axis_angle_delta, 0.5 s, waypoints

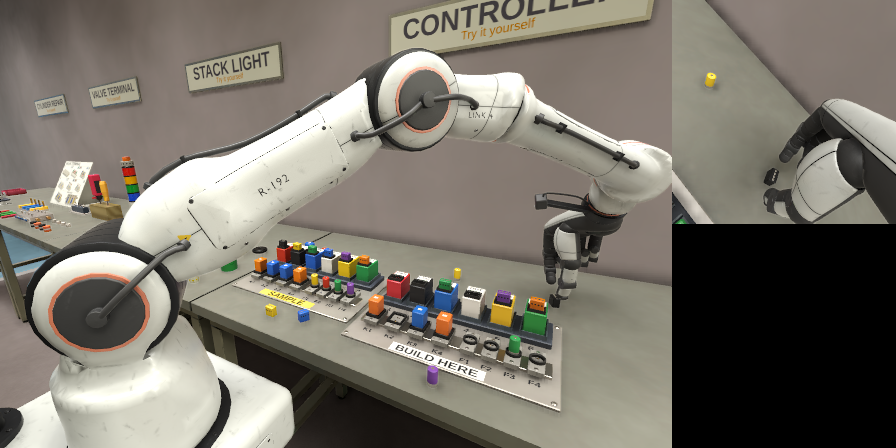R 716 -411 811, -1 1 -100, 96 29 -1, 25, tips 21 34 177, 22 100 178, 9 61 104, -14 57 94, -31 56 84. Base. Camera -85 -353 1150, 82 51 -28, 52 -85 -4

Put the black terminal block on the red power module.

position: 1.2 -0.2 -1.3; rotation: -0.14 -0.21 0.97 1.3; thumb: 0.0 0.0 0.0; index: 0.0 0.0 0.0; middle: 0.0 0.0 0.1; ring: 0.0 0.0 0.0; little: 0.0 0.0 0.0
base: 0.0 0.0 0.0
